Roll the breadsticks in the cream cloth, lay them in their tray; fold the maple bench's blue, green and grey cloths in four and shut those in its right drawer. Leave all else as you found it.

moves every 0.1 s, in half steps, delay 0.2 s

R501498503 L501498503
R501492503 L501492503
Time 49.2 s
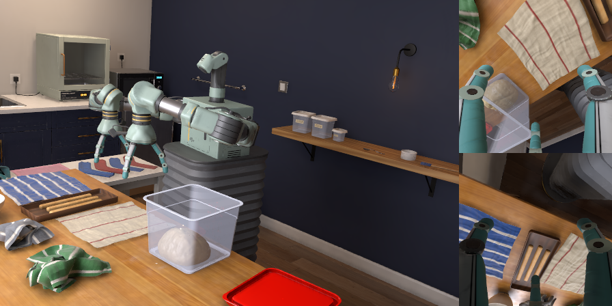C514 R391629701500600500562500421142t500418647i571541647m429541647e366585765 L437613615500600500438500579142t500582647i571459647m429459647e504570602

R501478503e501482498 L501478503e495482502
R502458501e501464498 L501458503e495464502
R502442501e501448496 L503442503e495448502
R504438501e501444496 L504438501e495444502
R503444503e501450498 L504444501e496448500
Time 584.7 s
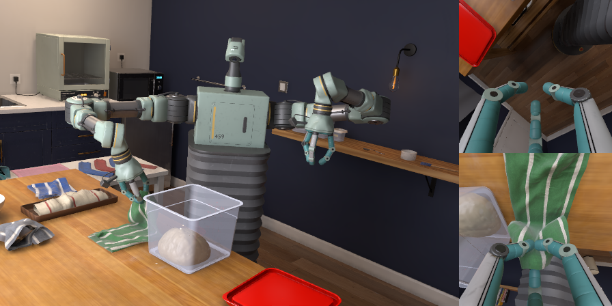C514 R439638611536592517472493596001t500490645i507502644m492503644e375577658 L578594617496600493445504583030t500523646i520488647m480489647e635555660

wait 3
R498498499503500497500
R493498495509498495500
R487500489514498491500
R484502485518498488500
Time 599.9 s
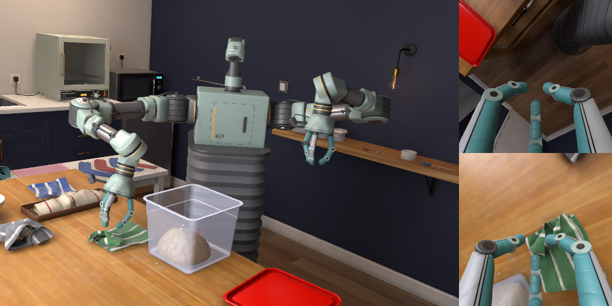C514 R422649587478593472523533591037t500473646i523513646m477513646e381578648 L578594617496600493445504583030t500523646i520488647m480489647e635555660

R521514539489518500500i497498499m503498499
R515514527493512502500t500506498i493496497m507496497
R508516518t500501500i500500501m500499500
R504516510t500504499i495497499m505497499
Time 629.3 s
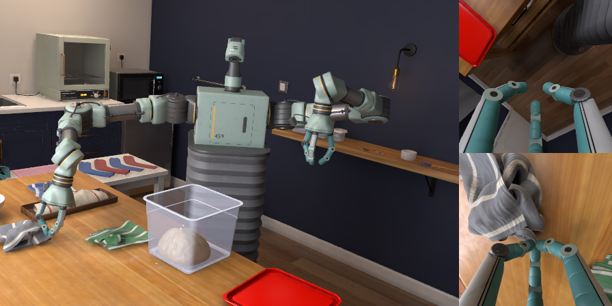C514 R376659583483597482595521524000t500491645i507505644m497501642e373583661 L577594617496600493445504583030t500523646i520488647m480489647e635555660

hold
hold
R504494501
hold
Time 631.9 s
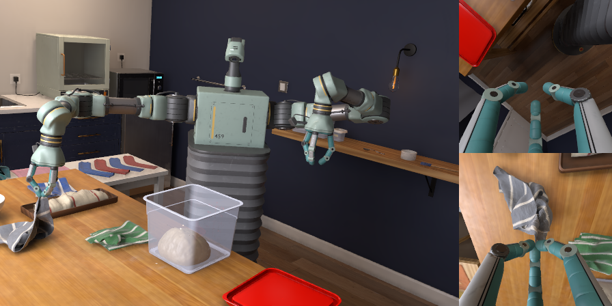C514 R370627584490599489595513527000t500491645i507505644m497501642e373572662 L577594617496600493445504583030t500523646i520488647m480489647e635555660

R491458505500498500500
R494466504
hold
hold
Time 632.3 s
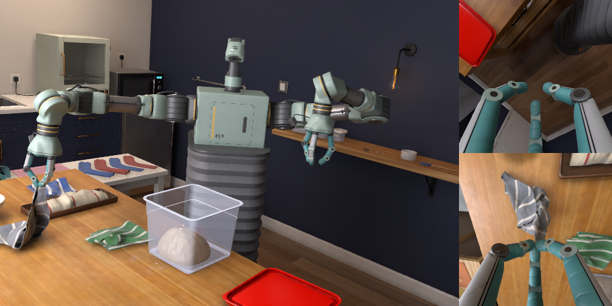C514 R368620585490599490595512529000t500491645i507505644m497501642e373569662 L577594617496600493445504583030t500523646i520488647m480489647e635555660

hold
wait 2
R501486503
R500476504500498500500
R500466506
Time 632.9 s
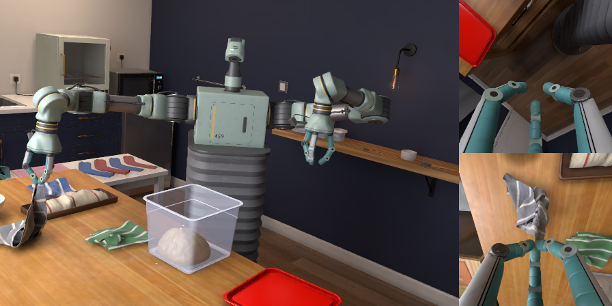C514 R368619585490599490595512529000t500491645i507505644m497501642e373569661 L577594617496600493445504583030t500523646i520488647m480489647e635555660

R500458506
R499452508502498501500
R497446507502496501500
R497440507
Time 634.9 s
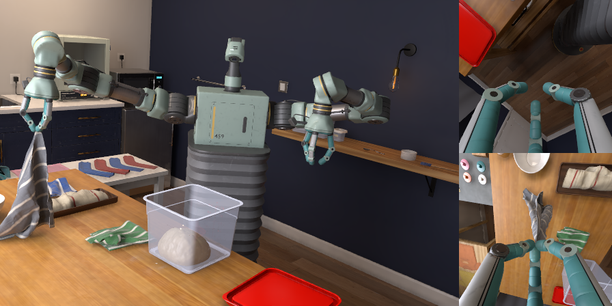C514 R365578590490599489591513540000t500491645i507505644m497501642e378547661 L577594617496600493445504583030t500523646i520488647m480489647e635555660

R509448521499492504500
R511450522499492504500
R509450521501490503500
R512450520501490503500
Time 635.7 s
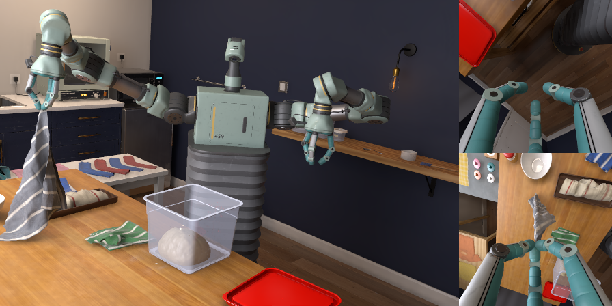C514 R367563595488599488586516548000t500491645i507505644m497501642e381538665 L577594617496600493445504583030t500523646i520488647m480489647e635555660

R516452526500486504500
R516452526501486503500
R518452526501484503500
R518454526500484504500
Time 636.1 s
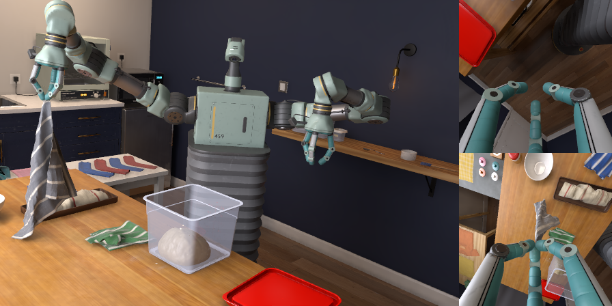C514 R369556598487598487582518554000t500491645i507505644m497501642e382533667 L577594617496600493445504583030t500523646i520488647m480489647e635555660

R519456527500484504500
R518458526500484504500
R518460524501486503500
R516464524501486503500
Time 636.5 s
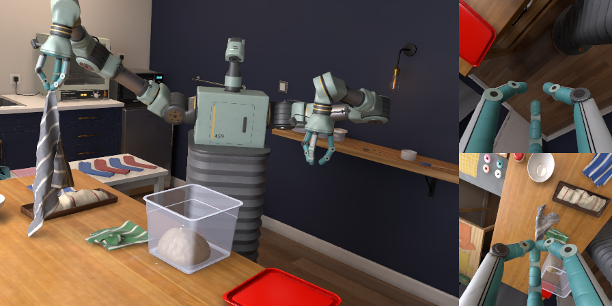C514 R372549602486598486576520561000t500491645i507505644m497501642e383528670 L578594617496600493445504583030t500523646i520488647m480489647e635555660

R515468521501488503500
R512474518501490503500
R509478514501492503500
R507484509
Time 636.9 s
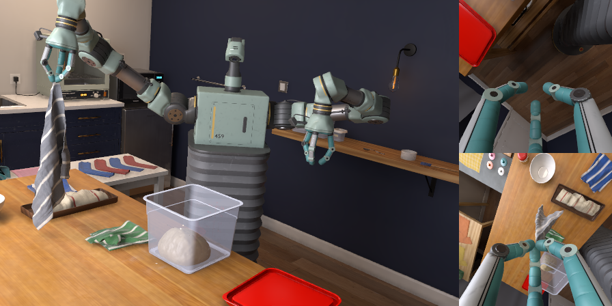C514 R374544605486598485571520567000t500491645i507505644m497501642e385525673 L578594617496600493445504583030t500523646i520488647m480489647e635555660

hold
hold
hold
hold
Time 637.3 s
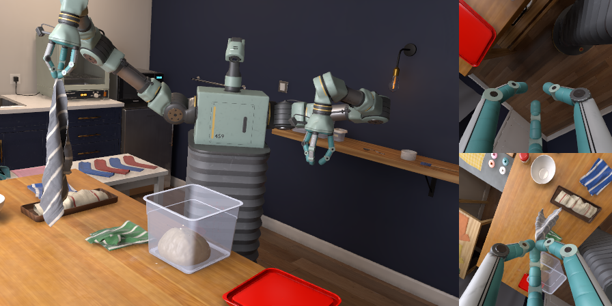C514 R375542606486598485569521569000t500491645i507505644m497501642e385524673 L578594617496600493445504583030t500523646i520488647m480489647e635555660

hold
hold
hold
hold
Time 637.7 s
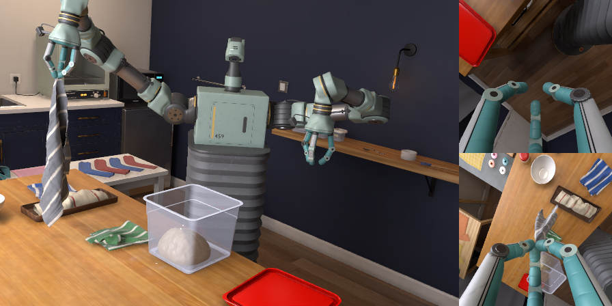C514 R375542606486598485569521569000t500491645i507505644m497501642e385524673 L577594617496600493445504583030t500523646i520488647m480489647e635555660

hold
hold
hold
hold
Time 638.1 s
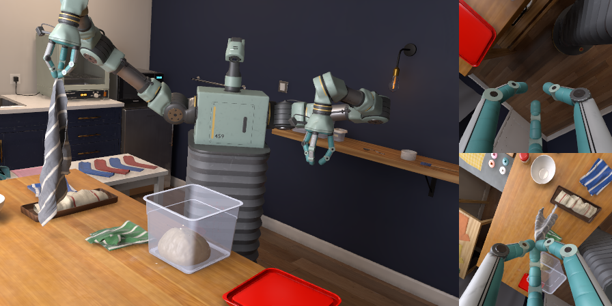C514 R375542606486598485569521569000t500491645i507505644m497501642e385524673 L578594617496600493445504583030t500523646i520488647m480489647e635555660

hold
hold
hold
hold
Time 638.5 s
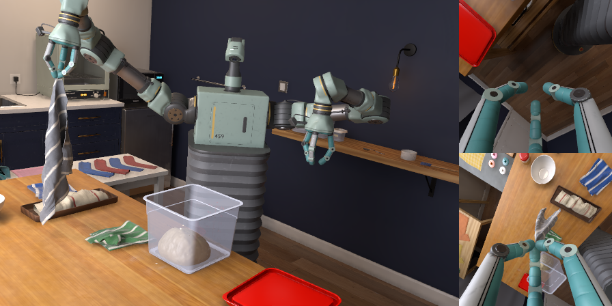C514 R375542606486598485569521569000t500491645i507505644m497501642e385524673 L578594617496600493445504583030t500523646i520488647m480489647e635555660

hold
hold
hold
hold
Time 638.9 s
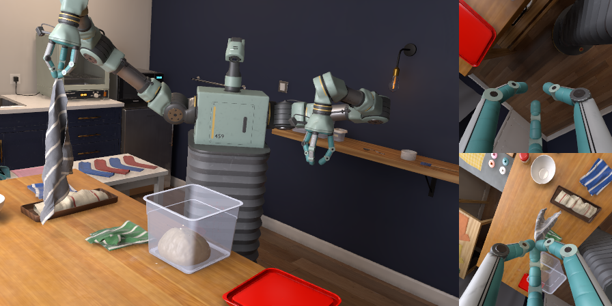C514 R375542606486598485569521569000t500491645i507505644m497501642e385524673 L578594617496600493445504583030t500523646i520488647m480489647e635555660

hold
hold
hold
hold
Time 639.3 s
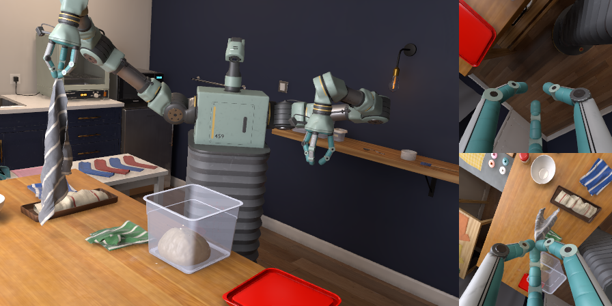C514 R375542606486598485569521569000t500491645i507505644m497501642e385524673 L578594617496600493445504583030t500523646i520488647m480489647e635555660

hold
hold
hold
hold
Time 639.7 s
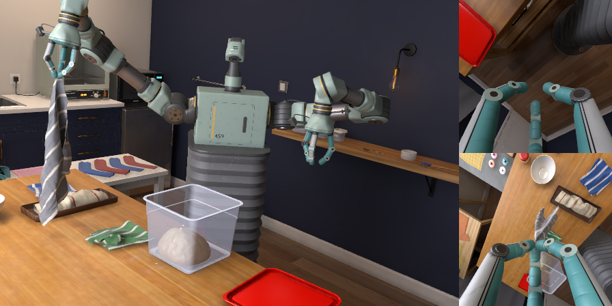C514 R375542606486598485569521569000t500491645i507505644m497501642e385524673 L578594617496600493445504583030t500523646i520488647m480489647e635555660

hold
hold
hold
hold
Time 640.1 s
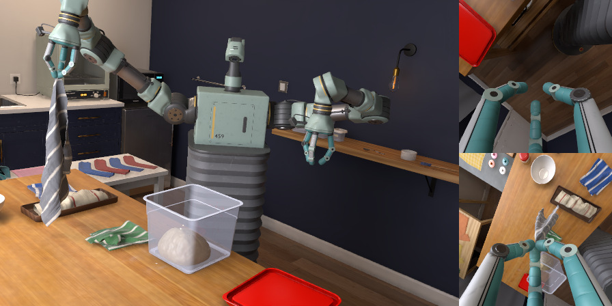C514 R375542606486598485569521569000t500491645i507505644m497501642e385524673 L578594617496600493445504583030t500523646i520488647m480489647e635555660

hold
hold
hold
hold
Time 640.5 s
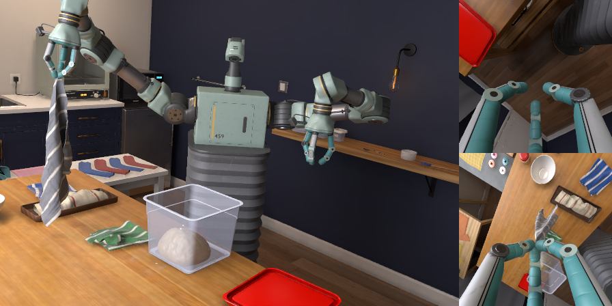C514 R375542606486598485569521569000t500491645i507505644m497501642e385524673 L578594617496600493445504583030t500523646i520488647m480489647e635555660

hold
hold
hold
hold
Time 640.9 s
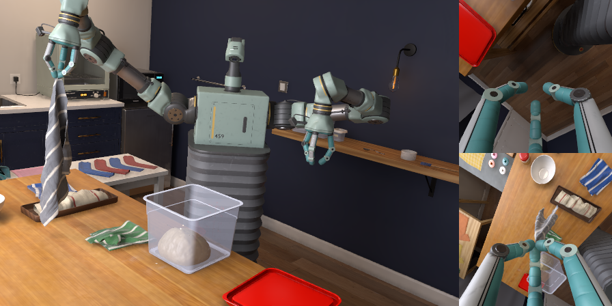C514 R375542606486598485569521569000t500491645i507505644m497501642e385524673 L578594617496600493445504583030t500523646i520488647m480489647e635555660

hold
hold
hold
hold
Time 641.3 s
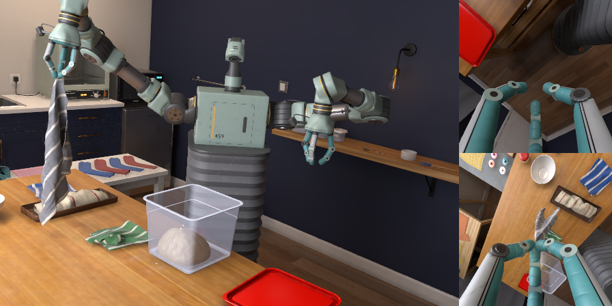C514 R375542606486598485569521569000t500491645i507505644m497501642e385524673 L578594617496600493445504583030t500523646i520488647m480489647e635555660

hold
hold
R504496506496504499500
R507496509494510500500
R509496510492516499500
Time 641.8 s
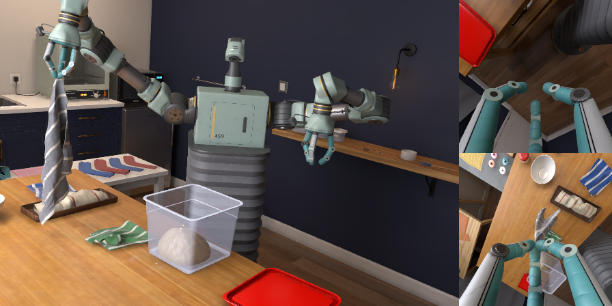C514 R375542606486598485569521569000t500491645i507505644m497501642e385524673 L578594617496600493445504583030t500523646i520488647m480489647e635555660

R512498513490520498500
R514498514488524497500
R516498515487528495500
R517496517485530494500
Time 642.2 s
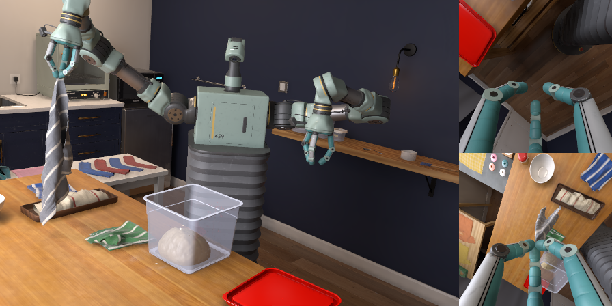C514 R376542607485597482575523562000t500491645i507505644m497501642e383526676 L577594617496600493445504583030t500523646i520488647m480489647e635555660

R517496517485532494500
R519496518485534494500
R519496518483534493500
R519498518484534492500
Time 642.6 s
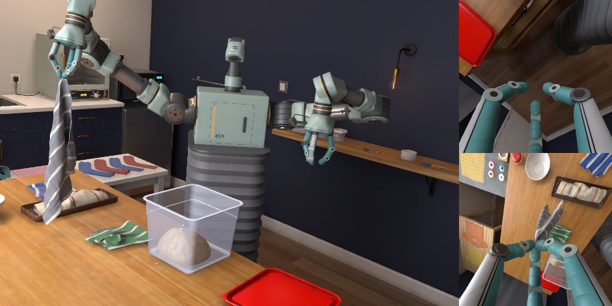C514 R378542609485596477585525547000t500491645i507505644m497501642e380529678 L578594617496600493445504583030t500523646i520488647m480489647e635555660

R517498517484534492500
R517498517485534490500
R517496517485534490500e491512512
R516496515485532490500e493508512
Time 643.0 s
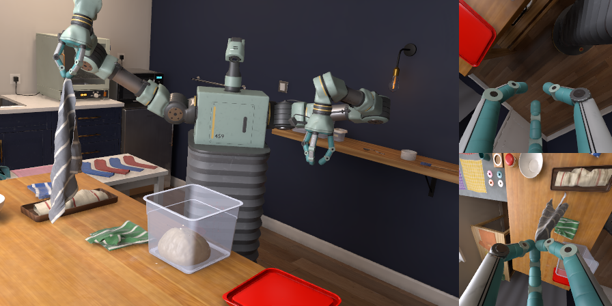C514 R381542611484595472593524527000t500491645i507505644m497501642e377533680 L578594617496600493445504583030t500523646i520488647m480489647e635555660

R516498515487532490500
R516498515487534490500
R516498515485536488500
R513498516485536488500
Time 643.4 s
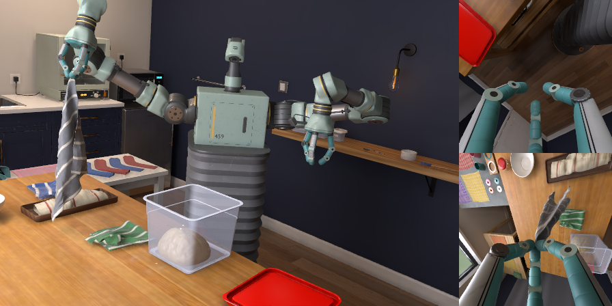C514 R383542613484593467598520508000t500490645i507505644m497501642e376534682 L577594617496600493445504583030t500523646i520488647m480489647e635555660

R513500516484538485500
R513498516484538485500
R516500515485538483500
R516500515485538483500
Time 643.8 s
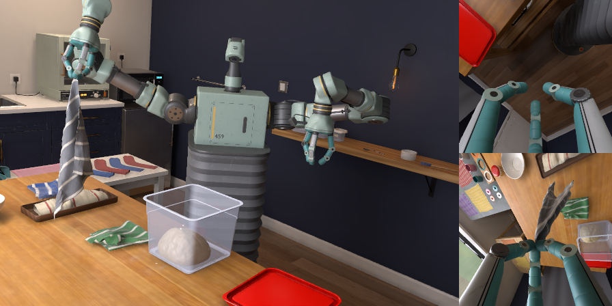C514 R385542615483591463598513486000t500490645i507505644m497501642e374537683 L578594617496600493445504583030t500523646i520488647m480489647e635555660

R516500515485536483500t500512494e493510506
R514500514486536486500e494508509
R511498515486534486500e494508509
R512500513489532485500i485491490
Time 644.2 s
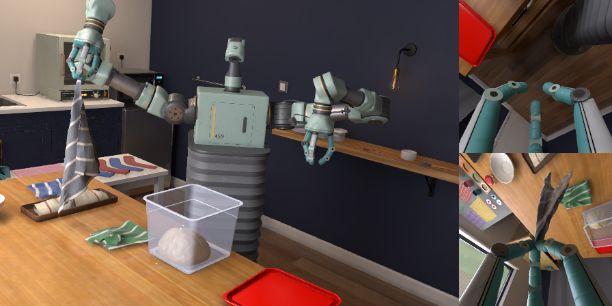C514 R387542617483590459594502465000t500491645i507505644m497501642e373540684 L577594617496600493445504583030t500523646i520488647m480489647e635555660

R510498513489530485500
R511498511490526487500
R509498510489524489500
R509498510491518490500
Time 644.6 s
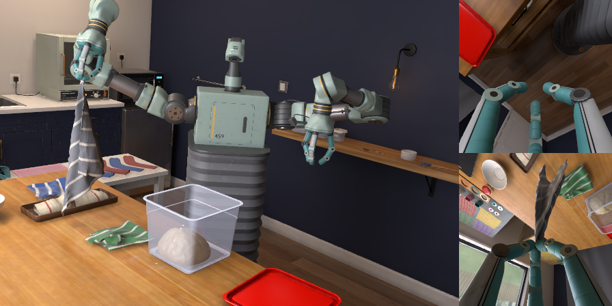C514 R388543618483588456586491449000t500491645i507505644m497501642e372541685 L578594617496600492445504583030t500523646i520488647m480489647e635555660

R507498509492514493500
R503498508496510494500
R502498505
hold
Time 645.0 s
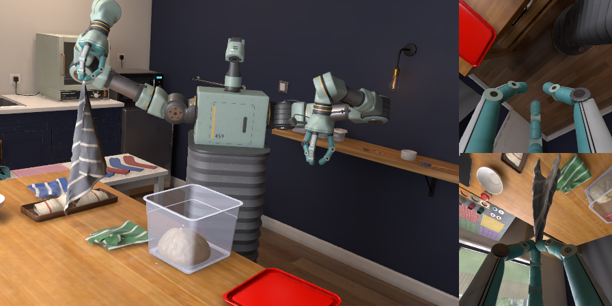C514 R389543619483587454579484441000t500491645i507505644m497501642e371543685 L578594617496600493445504583030t500523646i520488647m480489647e635555660

R503498503500500500500
hold
hold
hold
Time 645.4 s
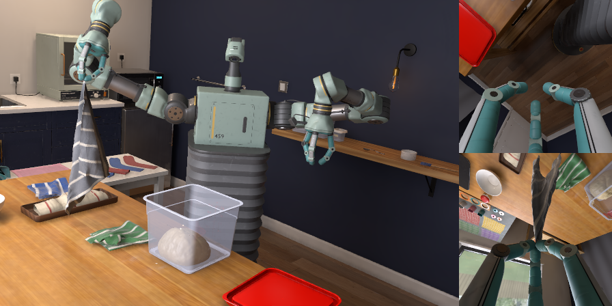C514 R390543619483587454578483440000t500491645i507505644m497501642e371543685 L578594617496600493445504583030t500523646i520488647m480489647e635555660

R504496501
R504496500 B499499499
R509496495 B498498498
R509496493 B497498497
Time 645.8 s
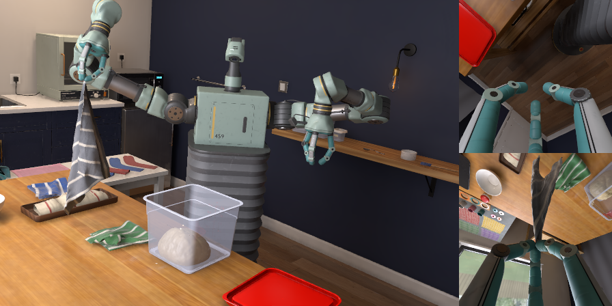C514 R390543619483587454578483440000t500491645i507505644m497501642e371543685 L577594617496600493445504583030t500523646i520488647m480489647e635555660

R513496490500498500500 B496497497
R516496487 B495497496
R520496482500496500500 B494496495
R521498478 B494495494
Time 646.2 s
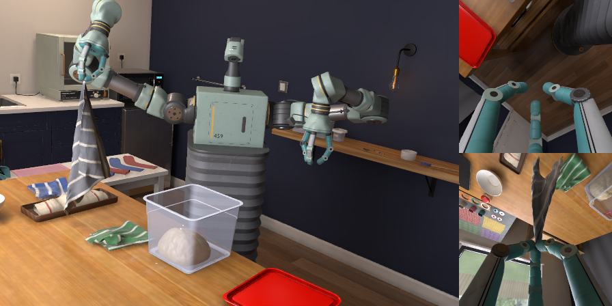C514 R389543620483587454578484440000t500491645i507505644m497501642e370542686 L576594617496600493446504584030t500523646i520488647m480489647e633555660

R526496474 B493495494
R527498470500496500500 B492495494
R532498468 B491494493
R535496466497494501500 B491493492
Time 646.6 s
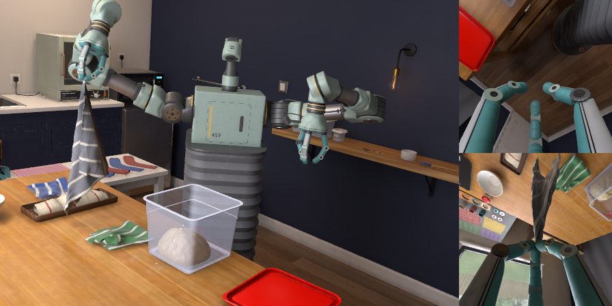C514 R389543620483587454578484439000t500491645i507505644m497501642e369541687 L572594619496600493447504585030t500523646i520488647m480489647e630555661

R536496465e518482466 B491493491
R538496459498494499500e519484462 B490492491
R541498456 B489492491
R544498455500494500500 B488492490
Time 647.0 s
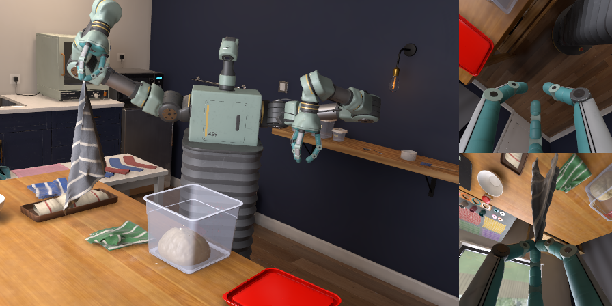C514 R389543621482587454578484440000t500491645i507505644m497501642e367538689 L566594621496600493449504586030t500523646i520488647m480489647e625555662

R544498453500494500500 B488491489
R548496450500494500500 B487491489
R547496448498494499500 B487491489
R549498446498494499500 B487490489
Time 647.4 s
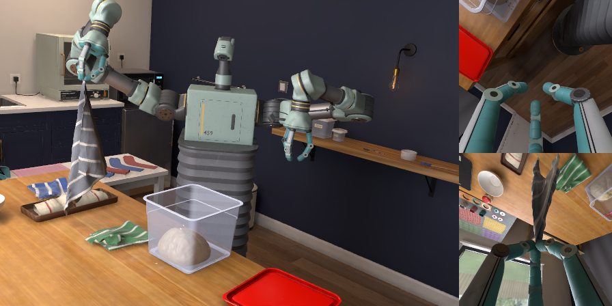C514 R389543621482587454578484440000t500491645i507505644m497501642e366536692 L559594624495600493452504588030t500523646i520488647m480489647e619555663

R552496445498492499500 B487490489
R550498445500494500500 B486490488
R553498443500494500500 B486490488
R554496444500494500500 B486490488
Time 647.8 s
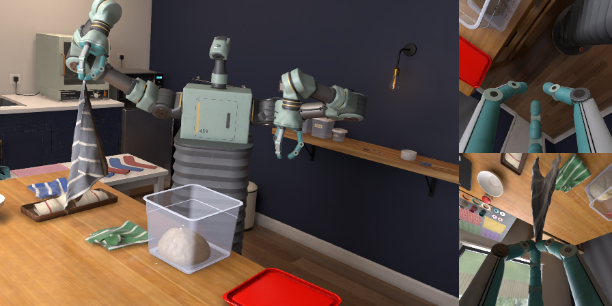C514 R389543621483587454578483440000t500491645i507505644m497501642e365534693 L551594628495600493455504589030t500523646i520488647m480489647e613555665

R555496442500492500500 B486490488
R555498442500492500500 B486489487
R553496442498492499500 B486489487
R551498443498494499500 B485490488
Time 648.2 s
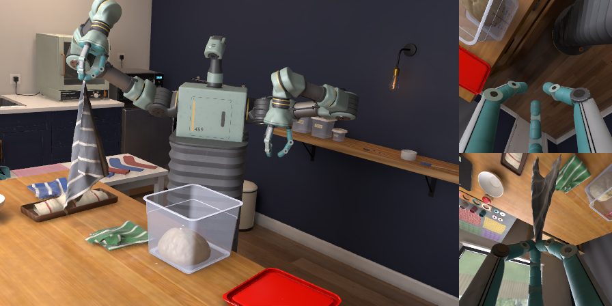C514 R389543621483587454578484440000t500491645i507505644m497501642e365532695 L543594632495600493458504591030t500523646i520488647m480489647e606555666

R551498443498494499500 B485490488
R554496444499494502500 B486490488
R554496444499492502500 B487490488
R553498443 B487490489
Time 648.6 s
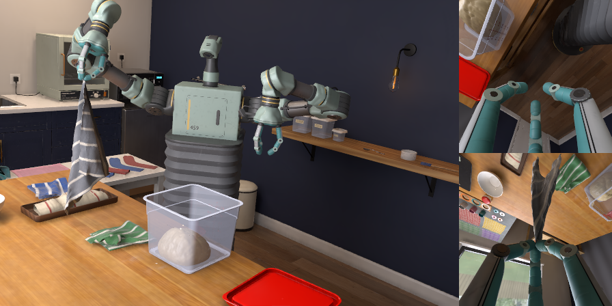C514 R389543622483587454578483440000t500491645i507505644m497501642e366530698 L535594636495600493462504592030t500523646i520488647m480489647e599555669

R550498445498494499500 B487491489
R549498448498494499500 B487491489
R547496452498494499500 B488491489
R546496454500494500500 B488491490
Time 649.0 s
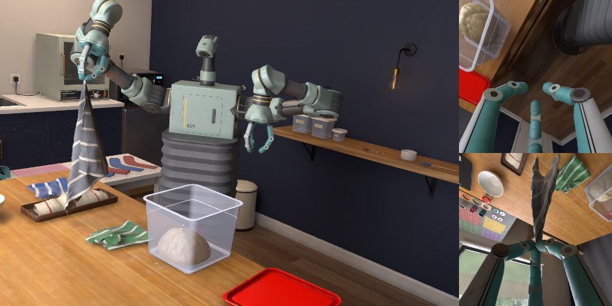C514 R389543621483587454578484440000t500491645i507505644m497501642e368529700 L528594641495600494465504593030t500523646i520488647m480489647e593555671

R542498454500494500500 B489492490
R541498456500494500500 B489492491
R539498457 B490493491
R537498461498496499500 B491493492
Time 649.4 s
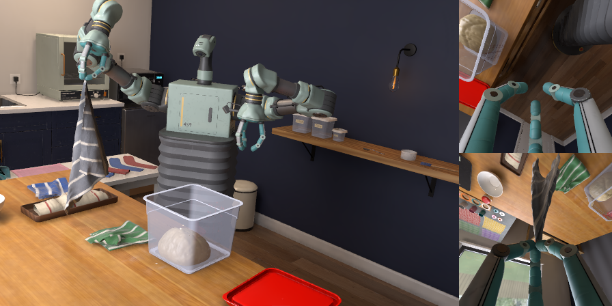C514 R389543622483587454578484440000t500491645i507505644m497501642e371529702 L522594645494600494468504594030t500523646i520488647m480489647e588555673

R534496464498496499500 B491494492
R532498468 B492494493
R529498471500496500500 B493495494
R526498474499496502500 B494495495
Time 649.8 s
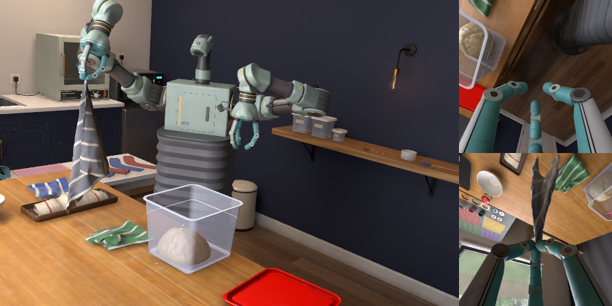C514 R390543621483587454578483440000t500491645i507505644m497501642e374528703 L517594648494600494470504595030t500523646i520488647m480489647e584555675

R522498477 B494496495
R519498480 B495496495
R517496485500498500500 B496497496
R513498488 B496497497
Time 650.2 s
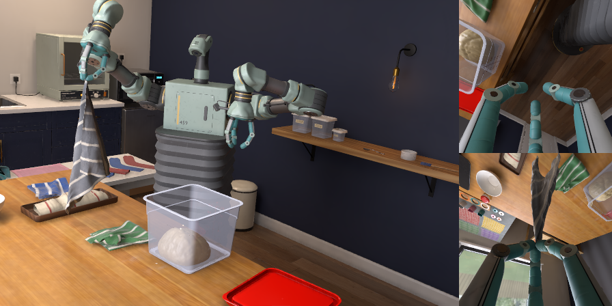C514 R390543621483587454579484440000t500491645i507505644m497501642e376528704 L514594650494600494471504596030t500523646i520488647m480489647e581555676

R510498491
B498499499
R505496498
hold
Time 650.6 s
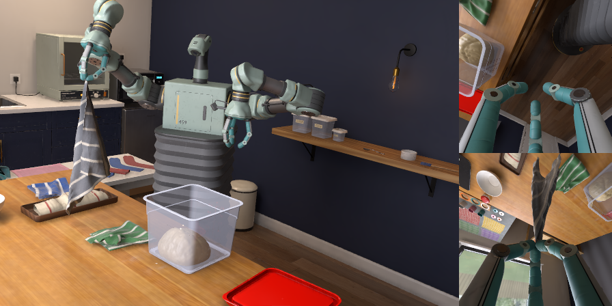C514 R391543621483587454578484440000t500491645i507505644m497501642e378528704 L512594652494600494472504596030t500523646i520488647m480489647e580555677

hold
R499498504
hold
hold
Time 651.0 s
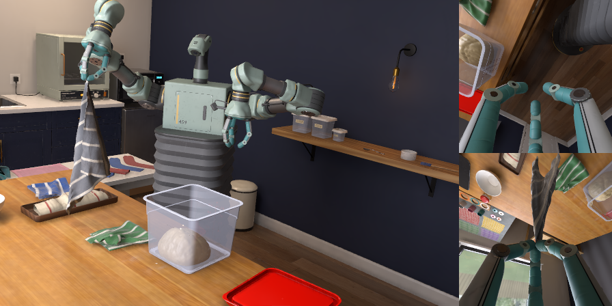C514 R391543620483587454578484440000t500491645i507505644m497501642e379528704 L512594652494600494472504596030t500523646i520488647m480489647e580555677

hold
R500498504
hold
hold
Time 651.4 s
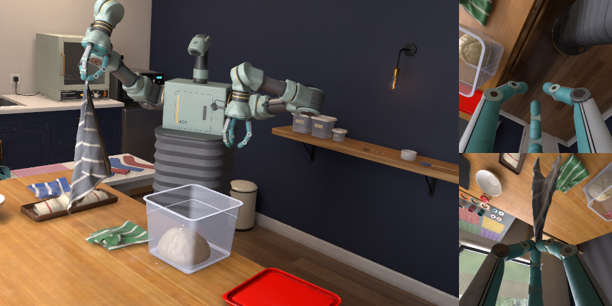C514 R391543620483587454578484440000t500491645i507505644m497501642e379528704 L512594652494600494472504596030t500523646i520488647m480489647e580555677

hold
hold
hold
hold
hold
